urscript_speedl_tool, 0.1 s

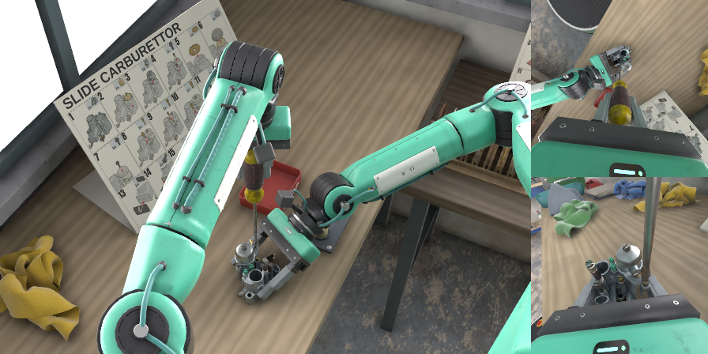R -33 1033 648, -72 47 -51, -58 1 82, 75. L -25 794 695, 0 100 4, -100 0 -2, 31. Base. Camera 1053, -1 76 65, 100 1 0

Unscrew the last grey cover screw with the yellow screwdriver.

speedl(in_tool([0.000, 0.000, 0.000, 0.00, 0.00, 0.00]), a=5) # right
rq_move(103) # right
speedl(in_tool([0.002, -0.010, -0.006, 0.00, 0.00, 0.00]), a=5) # left
rq_move(255) # left
set_base([0.000, 0.000, 0.00])
